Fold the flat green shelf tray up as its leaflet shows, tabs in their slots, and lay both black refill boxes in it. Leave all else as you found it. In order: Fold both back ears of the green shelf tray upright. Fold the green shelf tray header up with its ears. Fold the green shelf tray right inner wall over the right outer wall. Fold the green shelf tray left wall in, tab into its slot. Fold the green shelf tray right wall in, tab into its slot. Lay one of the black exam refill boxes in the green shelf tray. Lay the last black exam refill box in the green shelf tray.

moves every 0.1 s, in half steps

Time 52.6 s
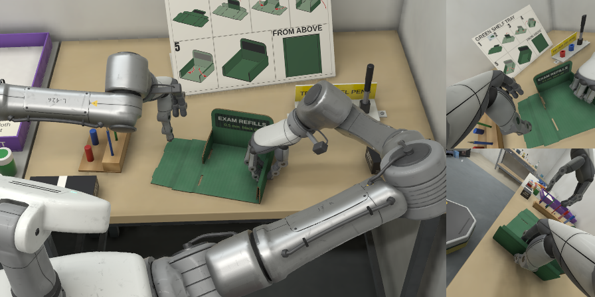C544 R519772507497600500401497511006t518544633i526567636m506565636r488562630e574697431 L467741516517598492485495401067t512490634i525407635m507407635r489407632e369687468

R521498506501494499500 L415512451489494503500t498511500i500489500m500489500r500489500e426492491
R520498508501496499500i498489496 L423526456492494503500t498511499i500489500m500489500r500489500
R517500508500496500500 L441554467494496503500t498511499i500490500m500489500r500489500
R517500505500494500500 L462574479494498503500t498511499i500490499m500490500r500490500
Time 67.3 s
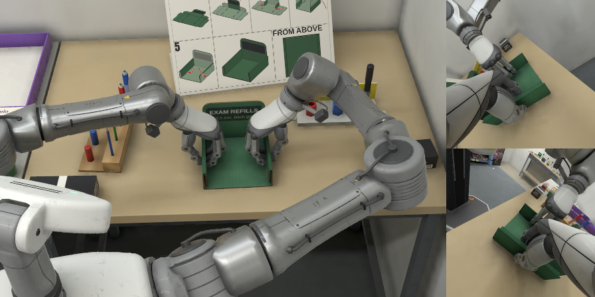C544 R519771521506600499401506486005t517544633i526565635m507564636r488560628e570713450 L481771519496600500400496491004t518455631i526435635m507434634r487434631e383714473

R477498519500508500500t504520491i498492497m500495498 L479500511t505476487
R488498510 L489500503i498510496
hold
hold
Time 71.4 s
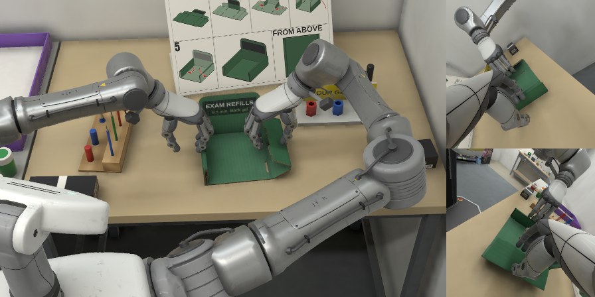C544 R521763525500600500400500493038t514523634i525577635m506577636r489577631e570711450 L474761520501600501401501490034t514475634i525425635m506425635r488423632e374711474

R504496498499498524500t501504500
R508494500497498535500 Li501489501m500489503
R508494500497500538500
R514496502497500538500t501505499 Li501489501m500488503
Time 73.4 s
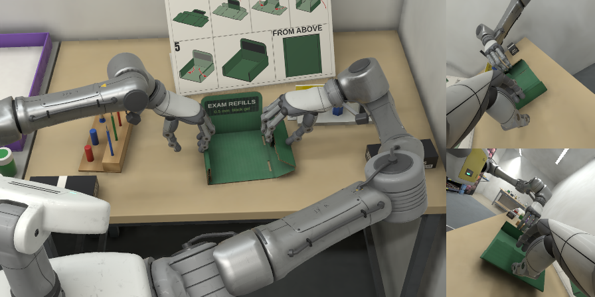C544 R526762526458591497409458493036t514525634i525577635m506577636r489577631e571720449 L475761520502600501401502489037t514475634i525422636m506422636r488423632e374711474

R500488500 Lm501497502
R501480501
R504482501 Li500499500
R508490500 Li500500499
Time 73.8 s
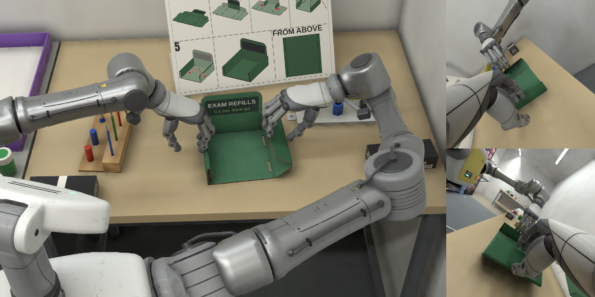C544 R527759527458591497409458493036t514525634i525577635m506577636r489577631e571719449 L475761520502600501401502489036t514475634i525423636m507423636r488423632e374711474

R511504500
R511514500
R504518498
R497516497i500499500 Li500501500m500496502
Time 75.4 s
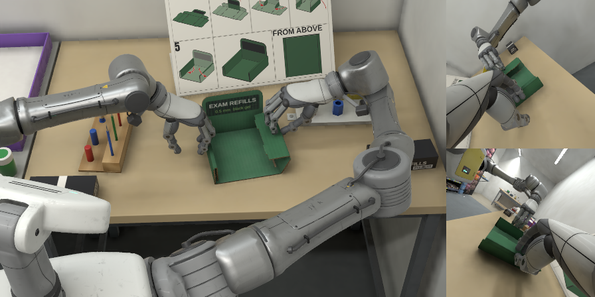C544 R527762534458591497410458493004t518547628i524566633m506568633r489571631e567725456 L475763520500600500401500490036t514475634i525424635m507421636r488423632e374711474

R477496495t499507498i499493499m500496500r500496500 Lm500500499
R474498495t498498502i500498500m500500501
R474502495500500497500t497492503i500502501m500502501
R474504495500500494500t497487504i501506501m500503501 Lm499500500
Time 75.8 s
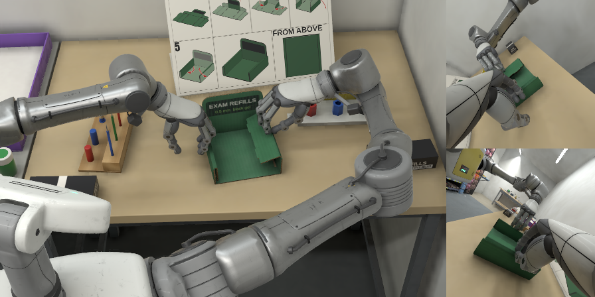C544 R522761533459591496409459493002t519548629i524565633m506568634r489568631e568724456 L475763520500600500401500490036t514475634i525424635m507422635r488423632e374711474

R474508495501500490500t497491504i500502501m500499501r500496500
R474514495502500483500t497482506i501505502m500502501r500504500
R476520497503500476500t496480506i500504502m500503501 Lm500499501
R481524496502500477500t496476506
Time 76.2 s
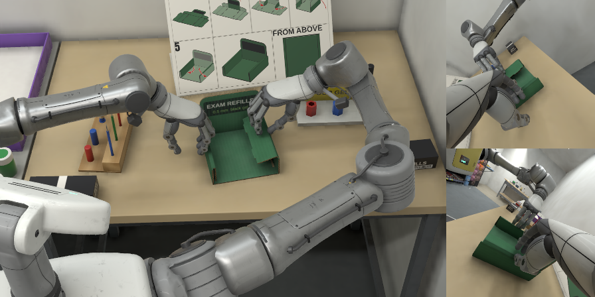C544 R519761532472596499404472493013t517542631i525571636m506571635r489571631e568720456 L475763520500600500401500490035t514475634i525424635m506424635r488423632e375711474

R503502500499500507500t495475505i500502500 L499500501500500500500
Rt495474505 Lm501498501
Rt496477503 Lm501498501
Rt499494501 L498500496m500497501
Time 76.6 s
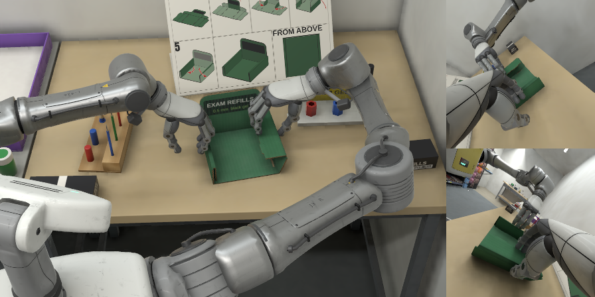C544 R520762533467594497406467493040t513516636i525572636m506572635r489572631e568721456 L475763521500600500401501490035t514475634i525424635m507425635r488423632e374711474

Rt502509499
Rt502514499
Rt503516498
Rt502513498 Lm500497500
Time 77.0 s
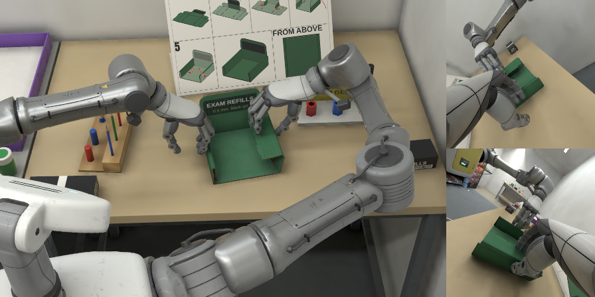C544 R520761533467594498406467493030t515526635i525572636m506572636r489572631e568721455 L475763520500600500401500490035t514475634i525424635m507424636r488423632e374711474

Rt502510498
Rt501508498
Lm500496501
Rm501498500
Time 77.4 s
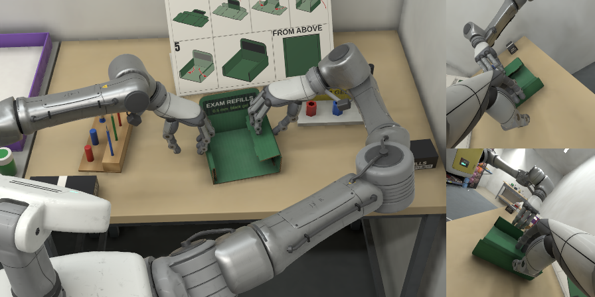C544 R520761533467594498406467493025t515532634i525572636m506573636r489572631e568721455 L474763520500600500401500490035t514475634i525424635m507424635r488423632e374711474

Rm501498499
Rt501503499
Lm500496501
R499498499t500501500i500499500
R499502501501496490500t500498501i500495500m499500500r500496500
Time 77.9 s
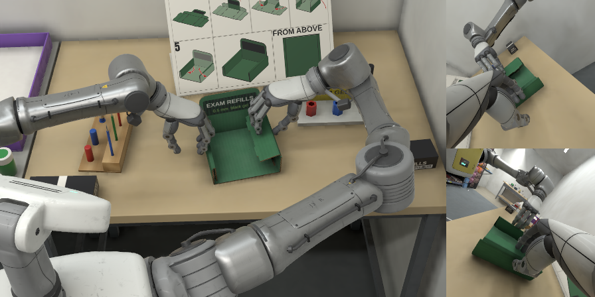C544 R520761533468595498406468492024t515531634i525571636m507572635r489572631e568721455 L475763520500600500401500490035t514475634i525424635m506423635r488423632e374711474

R497508506502494480500
R496514504503492476500t500502499i500498499r500495500
R494518500503490473500t501509498i500498499m500498500
R493520496503492473500t501509498r500497500
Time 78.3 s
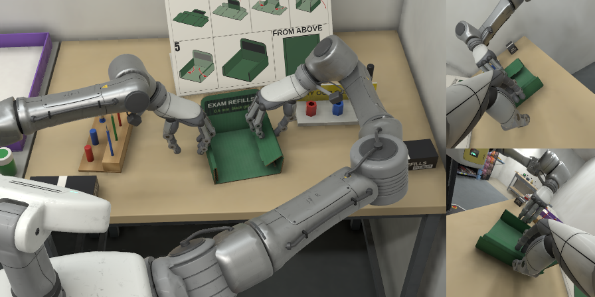C544 R520765534486599498402486486020t516533633i525567635m506571635r489567631e566719459 L475763520500600500401500490036t514475634i525424635m506421636r488423632e374711474

R493522496503494476500t500506499i500498500r500499500 Lm500499501
R496522496504498481500t500504499i500497499r500499500
R494522497504500484500t499504499i499496499m500498499r500498500 Lm500500501
R497516497502500489500t499506499 Lm500501500
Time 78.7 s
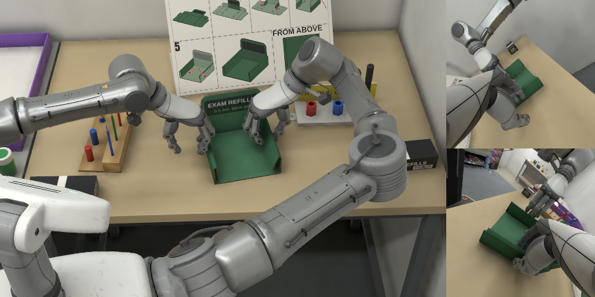C544 R520770534500600501401500484015t516536633i524565634m506569634r489566631e565718460 L475763520500600500401500490036t514475634i525424635m506422636r488423632e374711474

R497512497501500493500t499506499r500498499
Rt499507499i500498500m500498500r500497499
Rt499509498i500497500m500498500
Rt499510497i500496499m500497500r500498500
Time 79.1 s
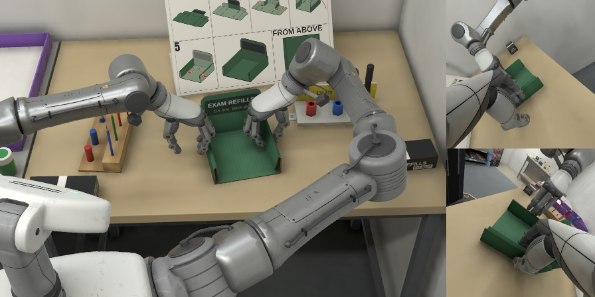C544 R520771534502600501401502484012t516537633i524563634m506566634r489564631e565718460 L475763520500600500401500490036t514475634i525424635m506423636r488423632e374711474

Rt499512496i500495498m500497499 Lm500501499
Rt499513496i500494498m500497499r500498499
Rt499513496r500497499
Rt499513496m500498500r500496499
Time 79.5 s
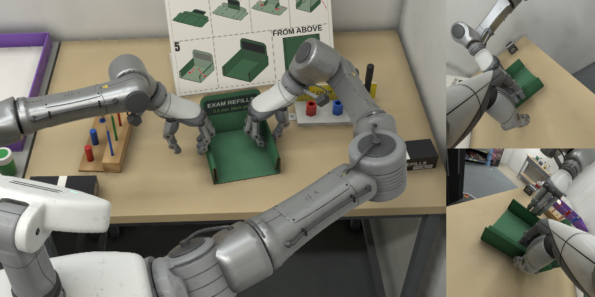C544 R520771534502600501401502484008t517539633i525562634m506564634r489564631e565718460 L475763520500600500401500490035t514475634i525424635m506424635r488423632e374711474

Rt499514495i499493498m500497499
Rt499513495
Rt498511497i499495499m500499500
Rt497508498i499497499 Lm501498501
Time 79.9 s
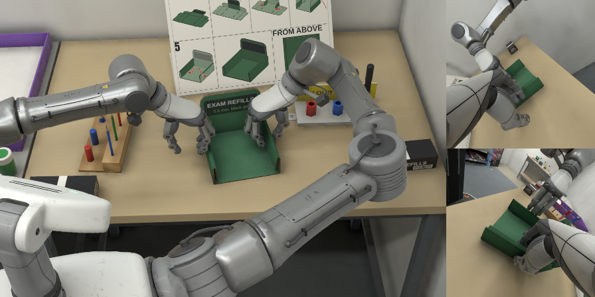C544 R520771534502600501401502484007t517539633i525561634m506563634r489563631e565718460 L475763520500600500401500490035t514475634i525424635m506424635r488423632e374711474

Rt497506498i499498499
Rt498512496i499495498m500498499 L499492499t499503500i500497500m501495501r500497500
R499498499t499522491i499490496m500495498r500495498 L500476497t499505500i500495501m500492501r500495500
R496496499500500500500t499522491i499489496 L505462488i500495500m500494500
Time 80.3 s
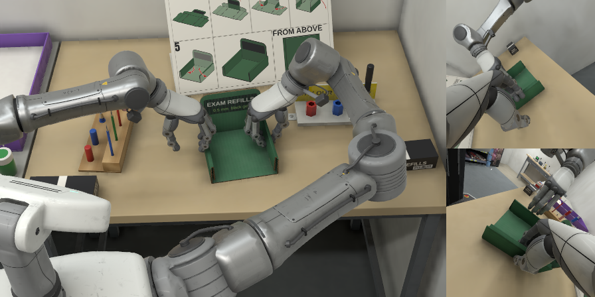C544 R520771534502600501401502484005t517542632i525562634m507563634r489562631e565718460 L475760520500600500401500489043t514478634i525420636m507418636r488419632e375710474

R490494496t499522491i498487495m500494497r500495498 L516460468501498499500m499498500
R478494491t498521491i498486495r500495498 L532466454503496497500
R463494487t498522491m499494497 L550478449505494494500m500501500e523474496
R449496488t498520492m499494498 L562490457507492493500m500501500
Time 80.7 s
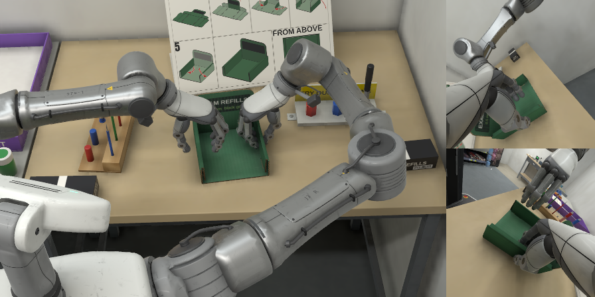C544 R514770533502600501401502484004t517542632i525561635m506562633r489561630e565718460 L484754512503600503401503486046t514480634i525418635m507418636r488418632e376704473

R440498488t497519493i498488495m499495498 L565500471508490494500
R439498487t497517494i498489496r500496499 L557506485508490494500
R447498486t496514495i498491497m500496499r500497499 L541514497505494494500
R460496490t496512495i498492497m500497498 L523516502504496496500
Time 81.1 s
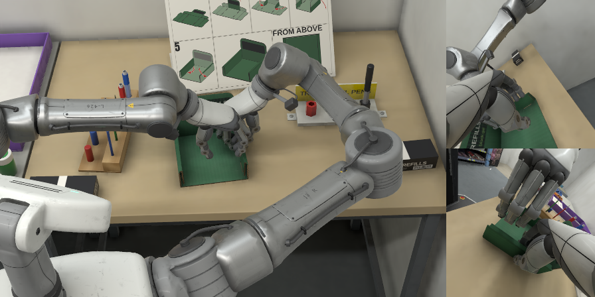C544 R502770530502600501401502484005t517541633i525561635m506562634r489561631e563718462 L495756510506600508402507480045t514480634i525418635m507418636r488418632e384703472

R476496494t495510496i499493497 L510514501
R487498496t495509497i499494498m500498499 L503508500
Rt495511496m500498499 L500504497
Rt495513495i499492497m500497499
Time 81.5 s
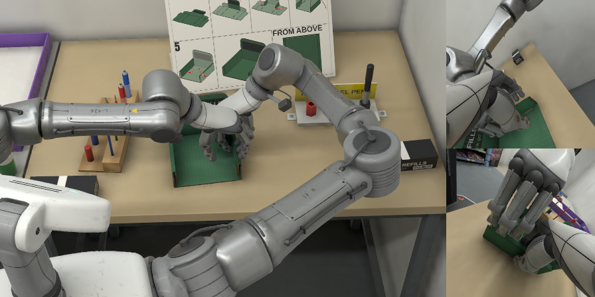C544 R500770530502600501401502484005t517540633i524562635m506562634r489561630e563718463 L496758510506599508402508480045t514480634i525418635m507418636r488418632e385705472

R500496497t495513495
Rt494513495m500496498
Rt494513495
Rt494513495
R498496496t494513495 L498498496
Rt493514495
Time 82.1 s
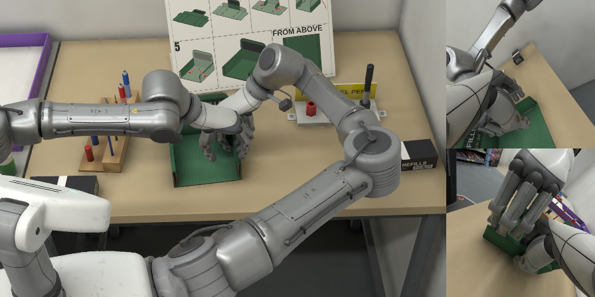C544 R500770530502600501401502484005t517541633i525561635m506561633r489561630e563718462 L496758510506599508402508480045t514480634i525418635m507418636r488418632e385705472

Rt493514495
Rt493514495
Rt493513495
Rt493513495
Rt493513495 L491498497499508499500
R497500497t493513495 L484500499497516497500
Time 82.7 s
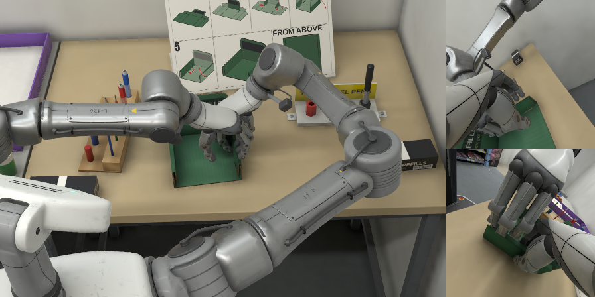C544 R500770530502600501401502484005t517540633i525561635m506561633r489561630e563718462 L496758510507599508402508482045t514480634i525418635m507418636r488418632e384705472

R497504497t493513495 L486504501497512500500
Rt493513495 L492510500
R500502497t493513495 L498512496
Rt493514495m500496498 L498512496
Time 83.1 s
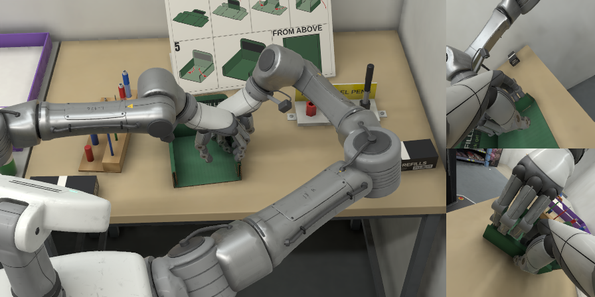C544 R500771530502600501401502484005t517541633i525561635m506561633r489561630e563718462 L494760510507600506401508487046t514480634i525417635m507418636r488418632e383708473

R500502497t493514495 L497516497500500500500
Rt493514495 L497520497i500502501
Rt493514495 L497520497m500499500
Rt493514495 L499522499
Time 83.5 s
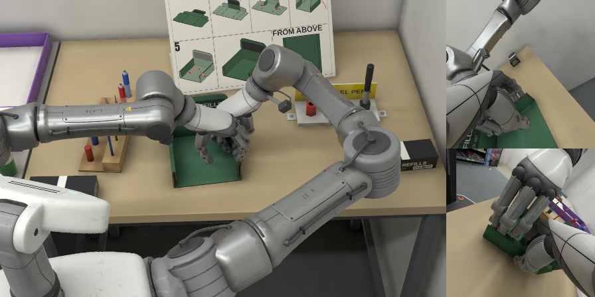C544 R500771530502600501401502484005t517540633i525561634m506561633r489561630e563719463 L494761510510599507401510487046t514480634i525416636m506419635r488418632e383709473

Rt493514495 Li500504500
Rt493514495r501497499 L497520497i500505500m500498502
Rt493514495 Li500505500
Rt493514495 Li500506500m500497503
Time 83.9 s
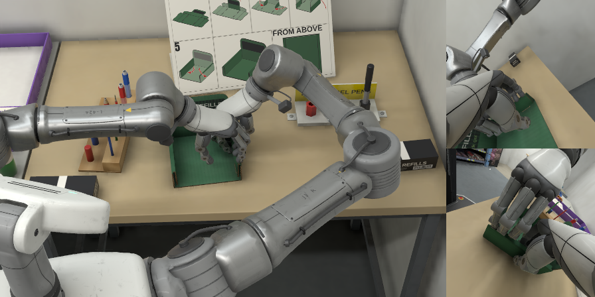C544 R500771530502600501401502484005t517540633i525561635m506561633r489561630e563719463 L494761510510599507401511487046t514480634i525416636m506420633r488418632e382710473

Rt493514495r500497499 Lm500496503
R500504497t493514495 L494520497
R500506497t493514495m500495498 L493522496i500507499m500495503
Rt493514495 L491524497m500495504e508502500
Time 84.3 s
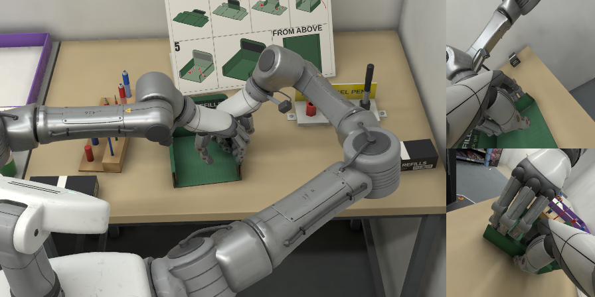C544 R500771530502600501401502484005t517540633i525561635m506561633r489561630e563719463 L494761510510599507401511487046t514480634i525415636m506420634r488418632e382710473

R500508497t493515495 L491526497i500508499
R500510497t493514495 L491526497i499509499m500495504
Rt493514495 L491528497i499511499
R501508499t493514495i499493498 Lm500495504
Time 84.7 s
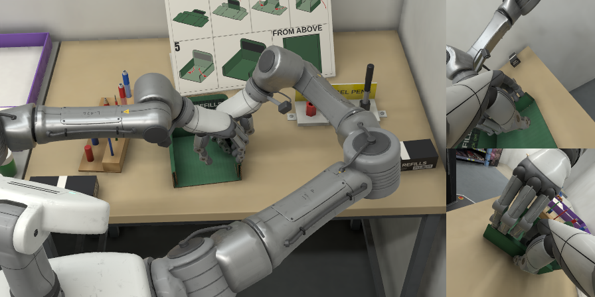C544 R500771530502600501401502484005t517540633i525561634m507561633r489560630e563719463 L494761510511599507402512487047t514480634i525414636m506419635r488418632e381709473

Rt493514495 Li500513499
Rt493514495 Li500514498
Rt493514495 Li500515498m501495503
Rt494511496i499495498m500497498 L494526497t500502500i499514498m501492503r500498500
R500504497t498504499i500498499m500499499r500499500 L494518497t499506500i499510498m500488503r500495500
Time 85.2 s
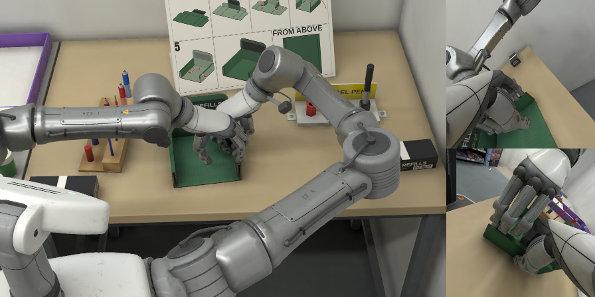C544 R500771530502600501401502484005t517540633i525561635m507561633r489561630e563719463 L493761510511599507402512487048t513481634i525414636m507419635r488417632e381709473

R500502497t500499500i500501500m500501500r500501500 L494508497t499509499i499507498m500482502r500491500
R501498499 L494494497t498510500i499503499m500477502r500490500
R500494497t500499500i500501500m500501500r500501500 L494478495t498511500i499498500m500472501r500489500
Ri500501500m500501500r500502500 L481468482499492504500t498510500i499495500m500472498r500491500
